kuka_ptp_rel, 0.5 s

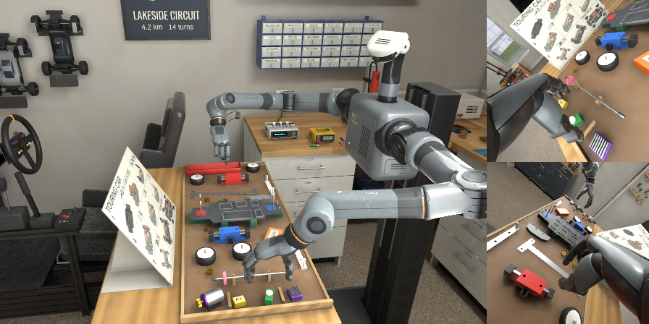R joints 60 59 -46 85 111 -80 -59, 605 -191 137, 0 0 -100, -4 100 0, 13, tips 16 26 123, 25 68 124, 6 43 75, -13 40 67. L joints -11 91 0 113 84 -43 5, 521 441 87, -1 0 -100, -96 28 0, 80, tips 17 2 124, 28 -95 125, 6 -95 124, -17 -95 121. Torso joints 658. Base. Camera 669 1166 737, -10 -91 -41, -99 10 1

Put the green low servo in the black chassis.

R: PTP_REL {A1 0.03, A2 0.00, A3 -0.01, A4 0.07, A5 -0.02, A6 0.01, A7 0.08}
R: GRIP(13.6)
L: PTP_REL {A1 1.72, A2 -1.86, A3 -3.20, A4 -2.55, A5 -2.72, A6 1.08, A7 1.27}
